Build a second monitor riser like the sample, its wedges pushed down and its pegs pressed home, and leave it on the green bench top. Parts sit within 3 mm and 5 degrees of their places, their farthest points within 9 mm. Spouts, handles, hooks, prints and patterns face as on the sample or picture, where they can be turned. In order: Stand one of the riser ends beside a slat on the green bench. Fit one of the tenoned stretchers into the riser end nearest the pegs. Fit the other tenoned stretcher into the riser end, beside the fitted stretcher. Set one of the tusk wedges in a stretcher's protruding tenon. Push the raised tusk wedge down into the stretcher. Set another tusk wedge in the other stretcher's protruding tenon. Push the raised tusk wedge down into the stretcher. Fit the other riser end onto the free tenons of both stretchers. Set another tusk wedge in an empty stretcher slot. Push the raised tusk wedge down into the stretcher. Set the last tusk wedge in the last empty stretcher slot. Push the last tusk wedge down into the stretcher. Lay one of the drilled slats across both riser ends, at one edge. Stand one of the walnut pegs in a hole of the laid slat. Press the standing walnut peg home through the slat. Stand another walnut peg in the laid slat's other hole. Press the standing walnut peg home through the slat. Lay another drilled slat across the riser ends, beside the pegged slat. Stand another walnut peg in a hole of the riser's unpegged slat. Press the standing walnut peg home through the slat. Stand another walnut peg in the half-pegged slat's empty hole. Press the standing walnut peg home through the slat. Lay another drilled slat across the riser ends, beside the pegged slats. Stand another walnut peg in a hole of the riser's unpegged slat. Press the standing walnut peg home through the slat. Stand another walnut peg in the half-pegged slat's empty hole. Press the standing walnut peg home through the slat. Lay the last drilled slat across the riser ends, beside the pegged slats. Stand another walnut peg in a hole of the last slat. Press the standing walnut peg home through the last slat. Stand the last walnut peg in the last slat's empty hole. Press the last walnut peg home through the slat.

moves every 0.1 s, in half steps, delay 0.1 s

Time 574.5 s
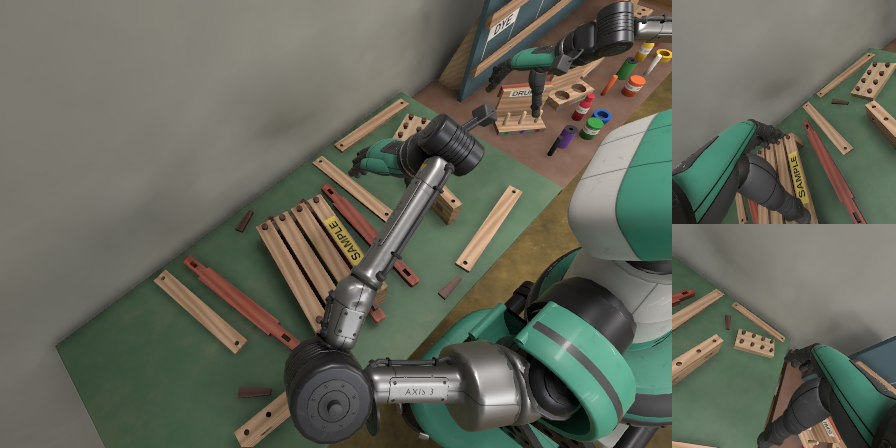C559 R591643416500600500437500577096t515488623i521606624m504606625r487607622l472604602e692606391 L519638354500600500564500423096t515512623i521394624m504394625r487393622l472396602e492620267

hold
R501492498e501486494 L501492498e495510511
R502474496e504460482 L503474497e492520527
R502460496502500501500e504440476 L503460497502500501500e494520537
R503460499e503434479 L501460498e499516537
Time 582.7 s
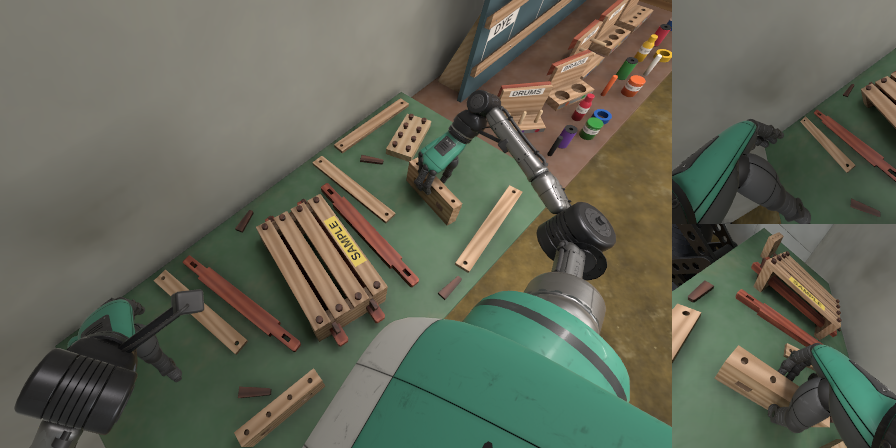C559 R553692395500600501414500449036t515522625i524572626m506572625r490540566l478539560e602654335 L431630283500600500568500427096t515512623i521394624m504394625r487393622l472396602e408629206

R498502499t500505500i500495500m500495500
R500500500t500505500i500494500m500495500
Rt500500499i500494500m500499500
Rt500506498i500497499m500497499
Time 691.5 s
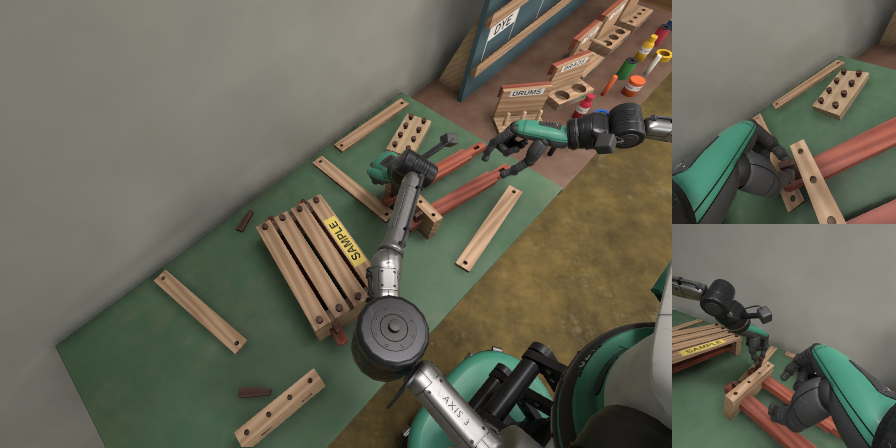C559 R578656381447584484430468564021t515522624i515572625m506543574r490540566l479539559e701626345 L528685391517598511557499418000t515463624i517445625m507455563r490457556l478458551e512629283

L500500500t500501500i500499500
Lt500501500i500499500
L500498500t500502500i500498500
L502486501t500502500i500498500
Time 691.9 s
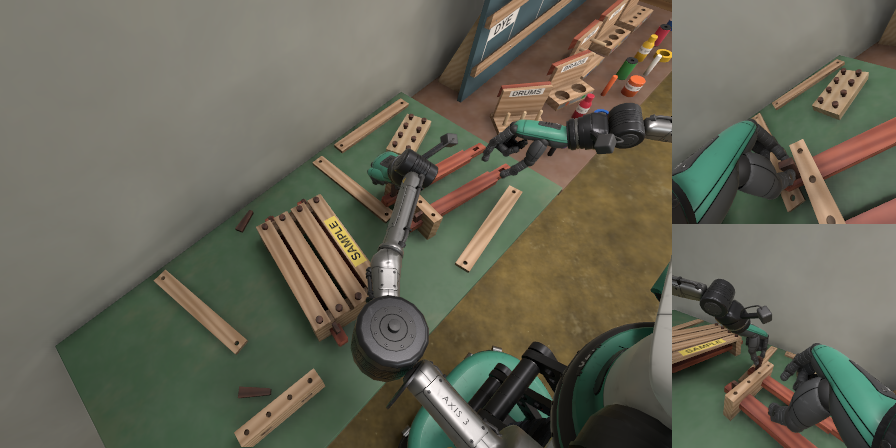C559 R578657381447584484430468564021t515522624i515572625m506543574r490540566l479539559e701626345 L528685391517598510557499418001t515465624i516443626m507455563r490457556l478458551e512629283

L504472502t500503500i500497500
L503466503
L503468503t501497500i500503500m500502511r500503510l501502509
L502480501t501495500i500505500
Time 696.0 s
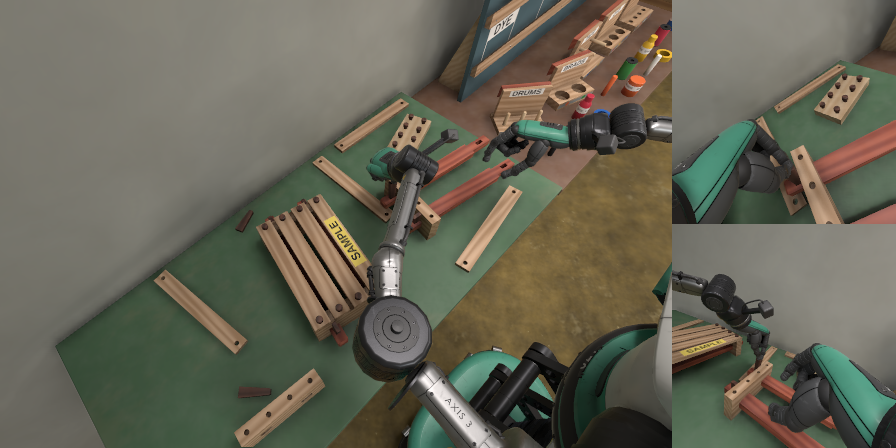C559 R579656381447584485430468564021t515522624i515572625m506543574r490540566l479539559e701626345 L528682392517598512557500418000t512456623i517450625m507455563r490457556l478459551e512628283

L502536496
L501540494
L501542494t509465479
L499544493
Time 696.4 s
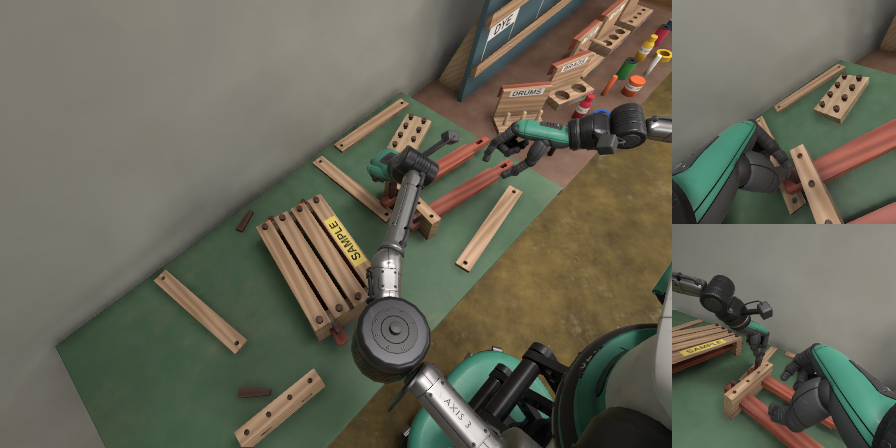C559 R579656381447584485430468564021t515522624i515572625m506543574r490540566l479539559e701626345 L528682391517598512557501418000t512456623i517450625m507455563r490457556l478459551e512628283

L499548493
L498550495
L497554497
L497556497
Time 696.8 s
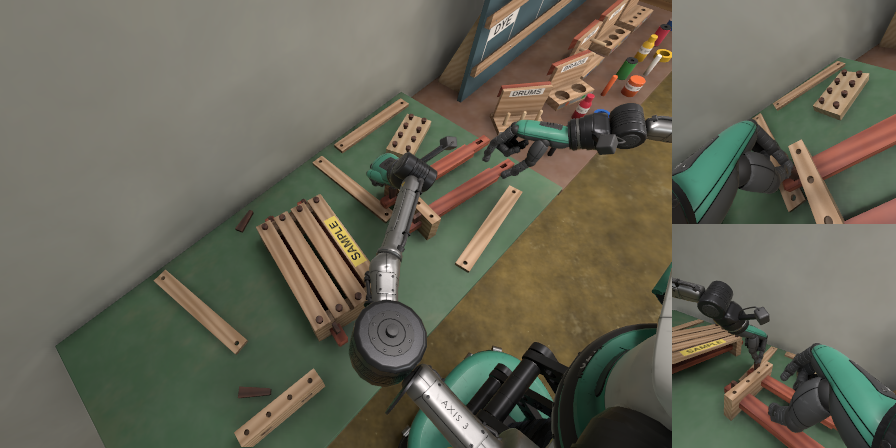C559 R579656381447584485430468564021t515522624i515572625m506543574r490540566l479539559e701626345 L528685391517598512557501418000t512456623i517451625m507455563r490457556l478459551e511630282

L497552497
L497548497
L497546497
L497544497
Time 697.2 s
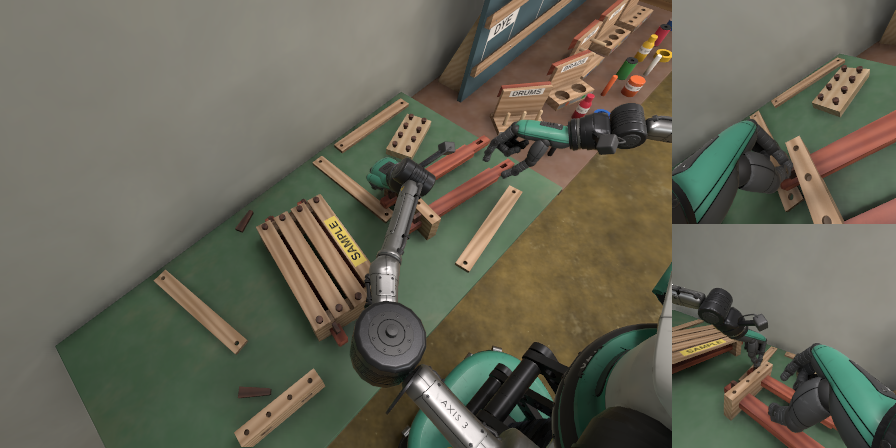C559 R579656381447584485430468564021t515522624i515572625m506543574r490540566l479539559e701626345 L528689391517598512557501418000t512456623i517451625m507455563r490457556l478459551e511632282

hold
L497540497
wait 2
L497522497496500500500
L497506497497500501500
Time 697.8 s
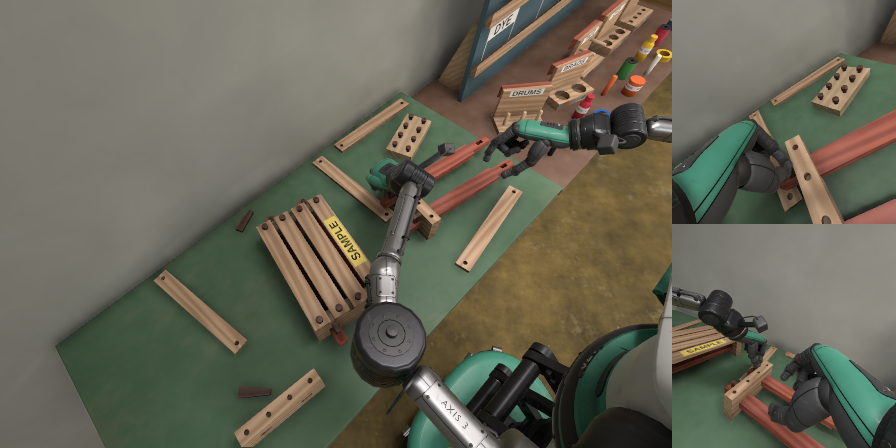C559 R579656381447584485430468564021t515522624i515572625m506543574r490540566l479539559e701626345 L528689391517598513557501418000t512456623i517451625m507455563r490457556l478459551e511632282

L497488497500500500500e495486498
L499470497e496476494
L501456498
L502448501502500501500t509467481i508535477
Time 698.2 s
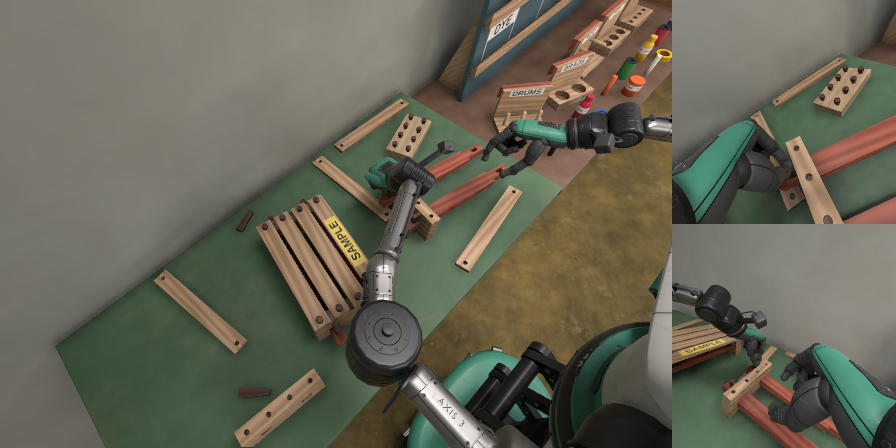C559 R578657381447584484430468564021t515522624i515572625m506543574r490540566l479539559e701626345 L527688390517598512557500418000t511456623i517450625m507455563r490457556l478459551e510630281

L500454500t511475485i505521484
L500460500t510478487m500501500
L500476500i504516488
hold
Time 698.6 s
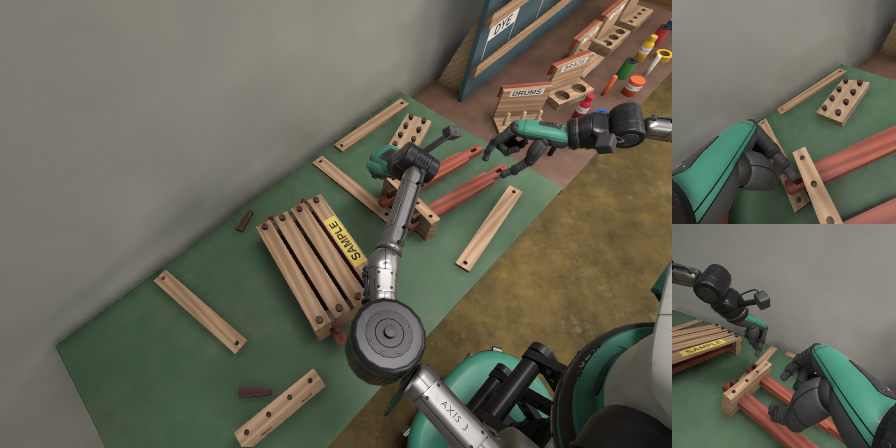C559 R578656381447584485430468564021t515522624i515572625m506543574r490540566l479539559e701626345 L528677390517598513557501418000t509444617i520468616m507454563r490457556l478459551e510625281

Li504517487
L500500500t510483490i504515489m500500499r500499499l500499499
Lt508490495i503508495m500499498r500499498l500499498
Rt500496500i500505501m500500504 Lt507497499i501501500r500499498
Rt500486502i502515502m499504521 Lt506505502i500494504m500499498r500499498l500499498
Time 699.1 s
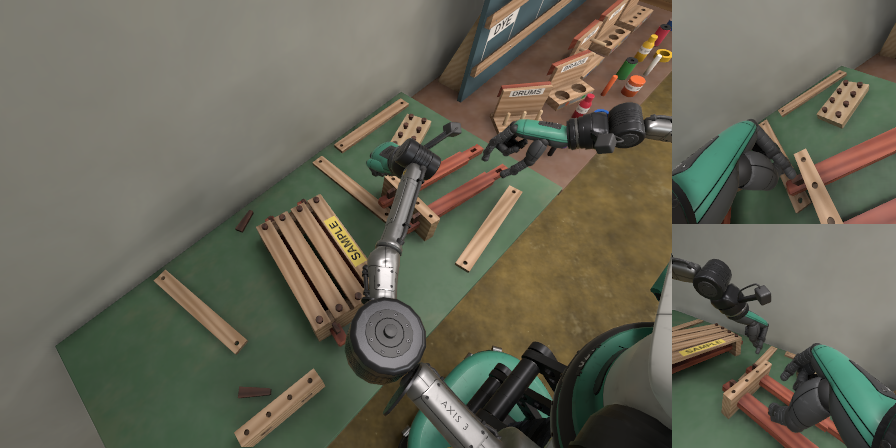C559 R578656381447584484430468564021t515522624i515572625m506543574r490540566l479539559e701626345 L527675390517598513557501418000t509444617i520466618m506453562r490457555l478458550e510625281

Rt500475501i503525501m498525543 Lt505513505i499485507m500501498l500499500
Rt500472498i507527498m499549544 Li500487505m500503502r500501502l501501503
Rt500479497i506519497m500558529 Lt505509504i500489504m500503505r500502504l501502505
Ri505509498m502536509 Lt504507503m500502506r500502505
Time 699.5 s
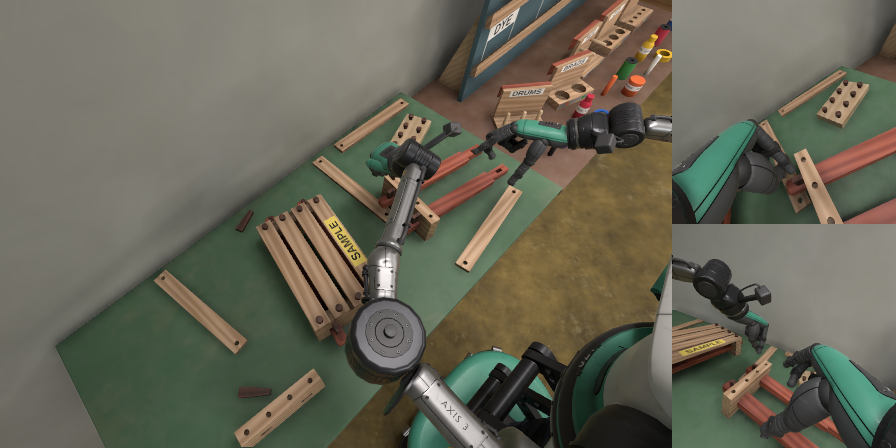C559 R578656381447584484430468564067t515499626i519597627m504565616r490540566l479539559e701626345 L528675390517598513557501418000t509450619i519459622m506454561r490456554l477457549e510625281

Rm502520500 Lm500501504r500501504l501501503
Rm501507499 Li501492504m500500502
Lm500500502 B500501500
Lt503506502l500500501 B500508500
